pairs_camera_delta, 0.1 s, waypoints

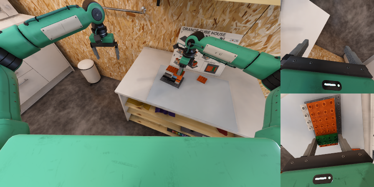R 286 -163 665, 0 56 83, 55 -69 47, 63. L -192 -218 557, 0 57 82, -100 -1 1, 110. Base. Camera 570, 0 -57 -82

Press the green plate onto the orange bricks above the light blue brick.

R: position x=+1 y=+0 z=+0 rotation rx=+0.6 ry=+0.1 rz=+0.0 grip=-10 | L: position x=+0 y=+0 z=+0 rotation rx=+0.1 ry=+0.0 rz=+0.0 | base forward=+0 left=+1 turn_left=+0.0
